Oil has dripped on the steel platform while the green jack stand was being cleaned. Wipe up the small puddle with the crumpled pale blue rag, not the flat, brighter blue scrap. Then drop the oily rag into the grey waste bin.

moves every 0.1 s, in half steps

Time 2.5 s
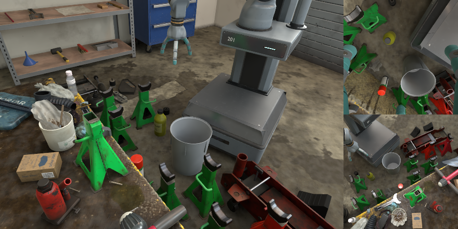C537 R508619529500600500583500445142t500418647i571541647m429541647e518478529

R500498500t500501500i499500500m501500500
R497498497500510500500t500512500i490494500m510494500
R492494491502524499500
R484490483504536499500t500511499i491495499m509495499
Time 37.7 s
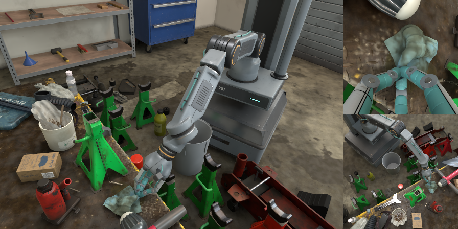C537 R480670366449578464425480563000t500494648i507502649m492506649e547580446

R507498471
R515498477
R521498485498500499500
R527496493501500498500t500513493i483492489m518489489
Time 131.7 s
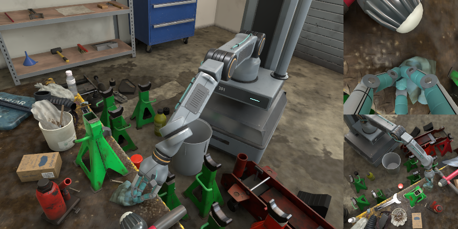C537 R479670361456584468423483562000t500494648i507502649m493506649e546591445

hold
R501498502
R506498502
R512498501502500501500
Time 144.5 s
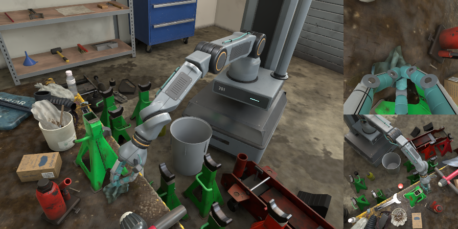C537 R461664370452580465415466540000t500494648i507502649m493506649e537587451

R494538505
R499530504
R499520502
hold
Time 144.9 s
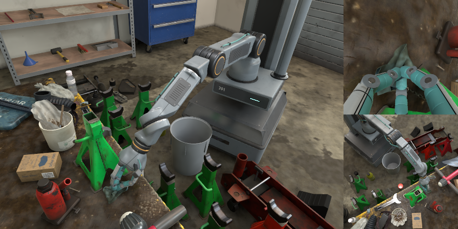C537 R460669371452580465415466540000t500494648i507502649m493506649e536592451

hold
hold
R499498502
R498500501
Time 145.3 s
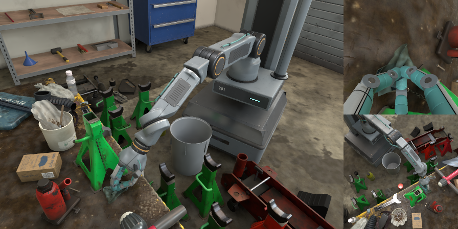C537 R460669371452580465415466540000t500494648i507502649m493506649e536592451

R496502501
R494500500499500502500
R494500500
R492498500
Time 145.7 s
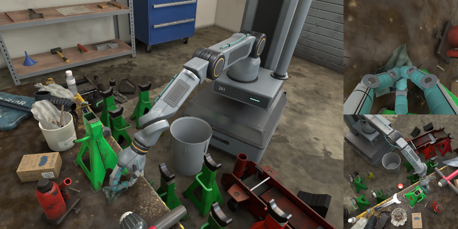C537 R459670371451580465415465540000t500494648i507502649m493506649e536593451

hold
hold
hold
hold
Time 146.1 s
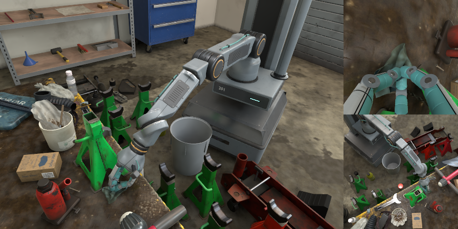C537 R459670371451580465415465540000t500494648i507502649m493506649e536595451

R504498499
R508498500
R511498499
R513496500501500498500
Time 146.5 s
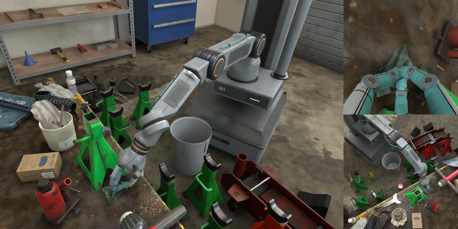C537 R460670371451580465415465540000t500494648i507502649m493506649e536593451

R513498500
R512498501
R508498500
R506496500
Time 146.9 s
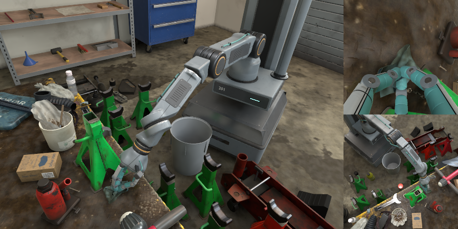C537 R461670371452580465415466540000t500494648i507502649m493506650e537592451

R502496501
R498496501
R493496502
R489498501
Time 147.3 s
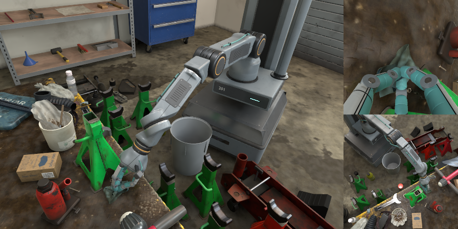C537 R461670371452580465415466540000t500494648i507502649m493506650e537592451

R487498500499500502500
R485498500
R487498502498500501500
hold
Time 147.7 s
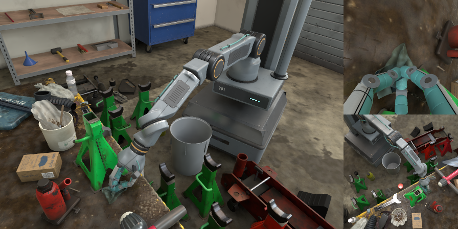C537 R459670371451580465415466540000t500494648i507502649m493506649e536595451

hold
R500496500
R504496499
R508496500
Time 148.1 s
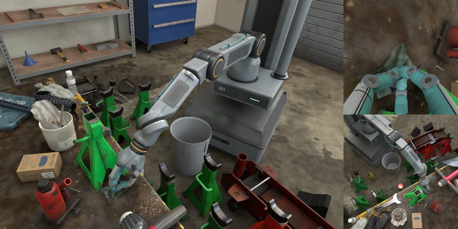C537 R459670371451580465415466540000t500494648i507502649m493506650e536594451

R513498500502500499500
R515498500
R515498500
R512496501
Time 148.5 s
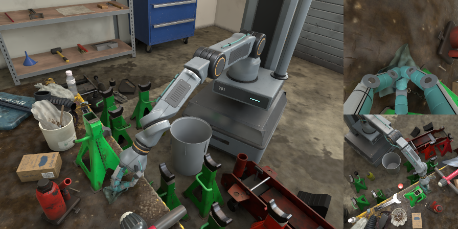C537 R461670371452580466415466540000t500494648i507502649m493506650e537593451

R510496501
R506496500501500498500
R502498501
R498498499500500500500
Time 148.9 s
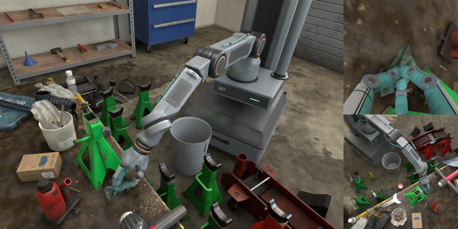C537 R462670371452581466415466540000t500494648i507502649m493506650e537591451

R493498502
R489498501
R485498502498500501500
R483498501497500503500
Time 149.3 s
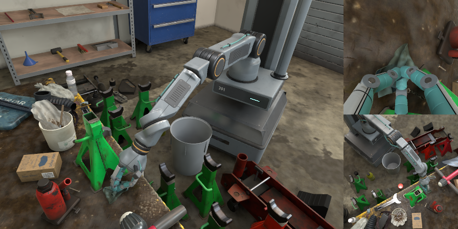C537 R460670371452580465415466540000t500494648i507502649m493506650e536593451

R487498502
R489496501
R496496501
R500496500
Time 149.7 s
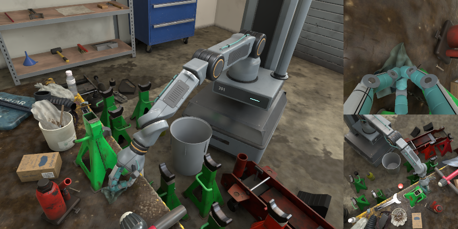C537 R459670371451580465415465540000t500494648i507502649m493506650e536594451

R506498500
R510496501501500498500
R513496500
R515496500
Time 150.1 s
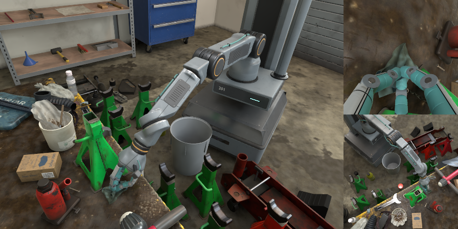C537 R460670371451580465415466540000t500494648i507502649m493506650e536593451

R515498500502500499500
R514498502
R510498501
R508498500501500498500
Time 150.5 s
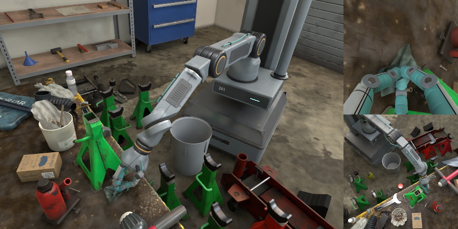C537 R462670371452581466415466540000t500494648i507502649m493506650e537591450

R502496501
R498496499
R491498502499500502500
R489498501
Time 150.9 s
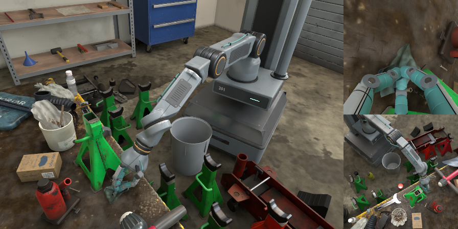C537 R462670371452581466415466540000t500494648i507502649m493506650e537592451

R485498502497500503500
R485496502
R487498502
R491498502
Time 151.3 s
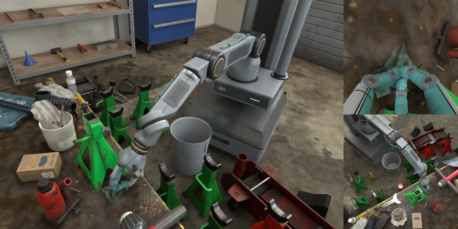C537 R459670371451580465415466540000t500494648i507502649m493506650e536593451

R496498501
R500496500
R504496499
R511496499
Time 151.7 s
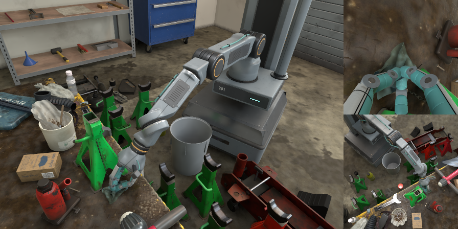C537 R459670371451580465415466540000t500494648i507502649m493506650e536594451

R513498500501498498500
R516498501
R515498500
R515496500502500499500
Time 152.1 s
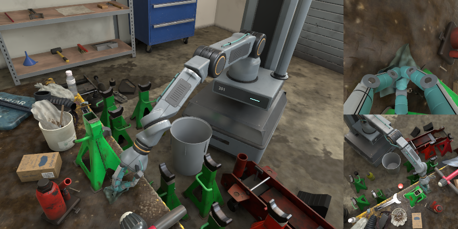C537 R462670371452580465414466539000t500494648i507502649m493506650e537591451

R511496499
R508496500
hold
hold
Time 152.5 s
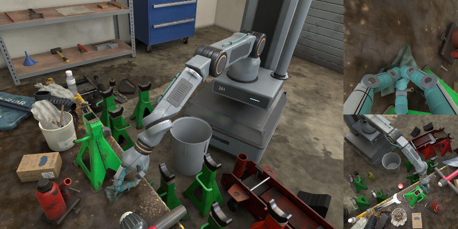C537 R463670371452581466414466539000t500494648i507502649m493506650e537590450

R502498501
hold
hold
R498500501
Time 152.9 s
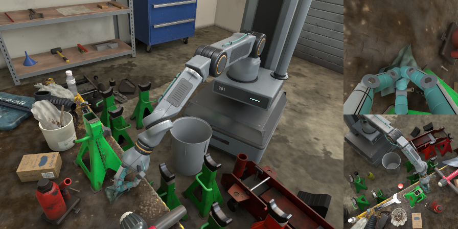C537 R463670371452581466414466539000t500494648i507502649m493506650e537590450

R494500500
R489500501498500501500
R485498502
R482498503
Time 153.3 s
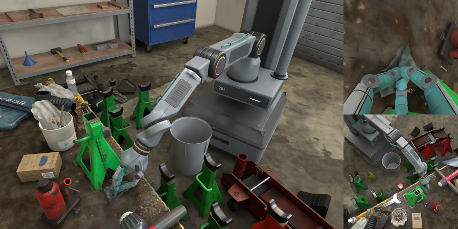C537 R461670371452581465415466539000t500494648i507502649m493506649e537592451

R480498503498500501500
R483498501
R487498500
R494498500499500502500
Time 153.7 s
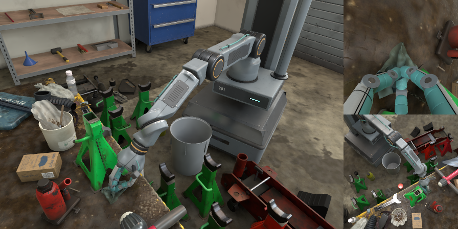C537 R459670371452580465415466540000t500494648i507502649m493506649e536595451

R502498501
R508498500
R513498500501500498500
R515498500
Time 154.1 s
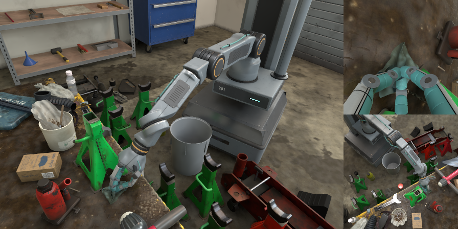C537 R460670371451580465415466540000t500494648i507502649m493506650e536593451

R516498501
R515498500502500499500
hold
hold
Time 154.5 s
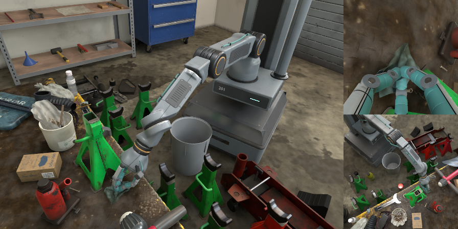C537 R462670371452581466415466539000t500494648i507502649m493506649e537592451

R500498500
R494498500
R489498501498500501500
R485498502
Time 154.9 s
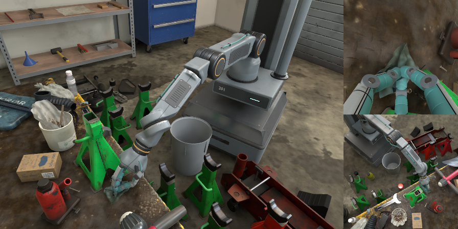C537 R461670371452581465415466539000t500494648i507502649m493506649e537593451

R483498501497500503500
R485498502
hold
hold
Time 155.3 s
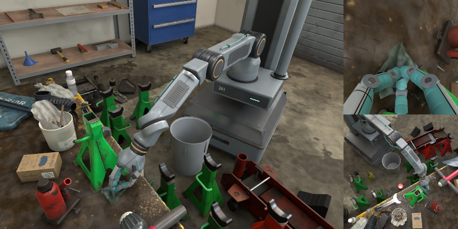C537 R459670371451580465415465540000t500494648i507502649m493506649e536595451

R502496501
R508496500501500498500
R515496500
R516498501
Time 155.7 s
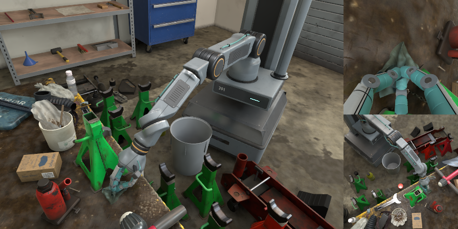C537 R460670371452580465415466540000t500494648i507502649m493506650e536594451

R516498501502500499500
R515498500
hold
hold
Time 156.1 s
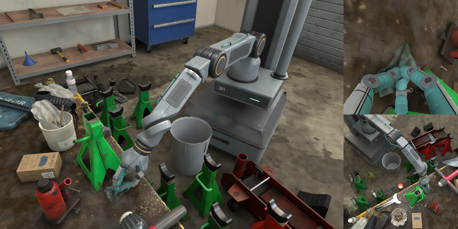C537 R462670371452581466415466539000t500494648i507502649m493506650e537591450

R500498500
R494498500498500499500
R489498501
R485498502498500501500
